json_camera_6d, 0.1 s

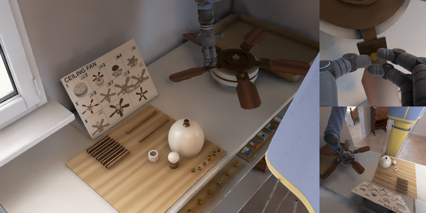R 239 -206 1830, 10 86 49, 13 48 -87, 1, tips 0 -14 158, 15 16 160, -15 1 155. Base. Camera 1996, -3 -75 -66
{"arm": {"position": [0.239, -0.206, 1.830], "rotation": [0.986, -0.154, 0.060, 0.128, 0.478, -0.869], "gripper": 0.001, "thumb": [0.000, -0.014, 0.158], "index": [0.015, 0.016, 0.160], "middle": [-0.015, 0.001, 0.155]}, "base": [0.000, 0.000, 0.000]}

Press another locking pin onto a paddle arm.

{"arm": {"position": [0.240, -0.200, 1.834], "rotation": [0.988, -0.134, 0.072, 0.128, 0.481, -0.867], "gripper": 0.000, "thumb": [0.000, 0.003, 0.148], "index": [0.015, -0.005, 0.148], "middle": [-0.015, -0.004, 0.151]}, "base": [0.000, 0.000, 0.000]}
